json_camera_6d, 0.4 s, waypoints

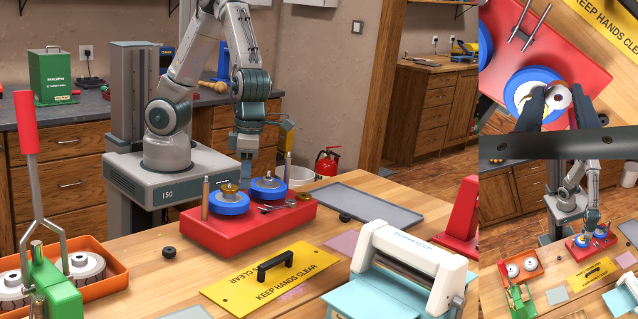R 14 50 1185, -6 94 32, -4 32 -95, 31. Base. Camera 599, 7 -94 -33
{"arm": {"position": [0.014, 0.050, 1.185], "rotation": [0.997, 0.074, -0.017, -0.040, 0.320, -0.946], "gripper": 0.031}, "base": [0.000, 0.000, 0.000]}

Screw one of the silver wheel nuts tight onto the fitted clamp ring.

{"arm": {"position": [-0.001, 0.024, 1.195], "rotation": [0.968, -0.020, 0.252, 0.244, 0.335, -0.910], "gripper": 0.021}, "base": [0.000, 0.000, 0.000]}
